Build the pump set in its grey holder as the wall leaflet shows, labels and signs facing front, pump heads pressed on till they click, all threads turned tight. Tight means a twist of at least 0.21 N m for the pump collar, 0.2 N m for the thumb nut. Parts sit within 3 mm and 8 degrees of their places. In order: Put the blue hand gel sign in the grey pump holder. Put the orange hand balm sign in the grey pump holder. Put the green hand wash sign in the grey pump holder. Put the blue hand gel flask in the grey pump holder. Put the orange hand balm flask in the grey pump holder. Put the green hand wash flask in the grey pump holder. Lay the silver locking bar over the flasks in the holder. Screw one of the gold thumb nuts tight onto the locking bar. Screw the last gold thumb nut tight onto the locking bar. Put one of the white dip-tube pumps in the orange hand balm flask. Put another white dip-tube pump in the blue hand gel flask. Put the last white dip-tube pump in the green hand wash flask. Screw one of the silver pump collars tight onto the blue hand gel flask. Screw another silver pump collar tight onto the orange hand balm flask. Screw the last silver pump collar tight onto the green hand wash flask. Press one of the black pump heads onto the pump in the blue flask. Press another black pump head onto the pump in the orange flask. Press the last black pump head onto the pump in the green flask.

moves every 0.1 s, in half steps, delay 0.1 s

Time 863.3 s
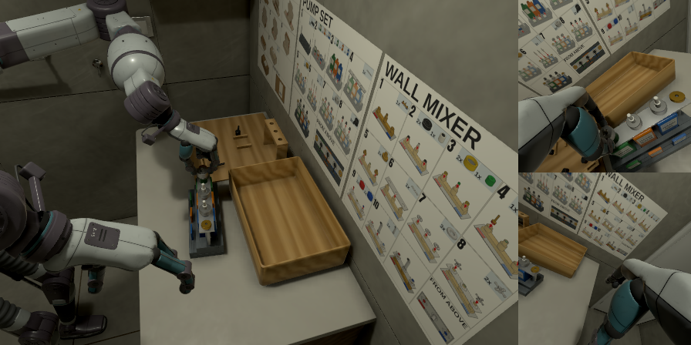C544 R452626315501600501599499512119t521486652i530630654m506630654e366636237 L460666423499600503401500485014t523466653i523419655m509444579e382592521

L500512500
L500512500
L500510500
L500508500
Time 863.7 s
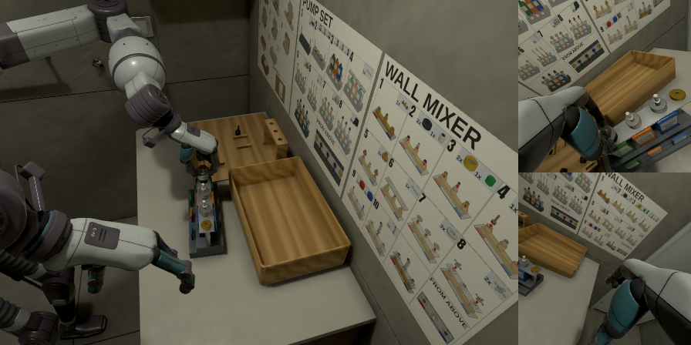C544 R452626315501600501599499512119t521486652i530630654m506630654e366636237 L460668423499600503401500485014t523466654i523419655m509444579e382594521

Lt500488497
hold
hold
L499506503496500500500
L499504503493500499500
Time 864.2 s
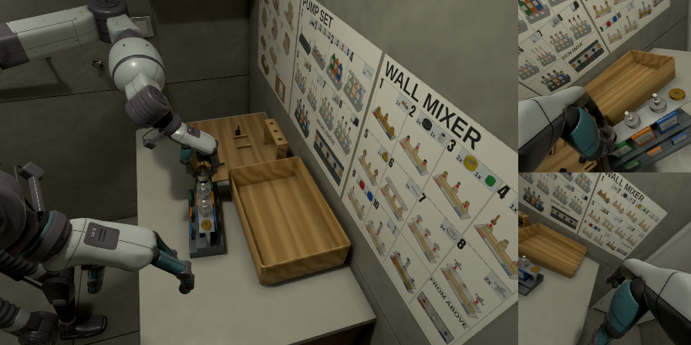C544 R452626315501600501599499512119t521486652i530630654m506630654e366636237 L460668423499600503401500485014t522466653i523419655m509444579e382594521

hold
hold
hold
hold
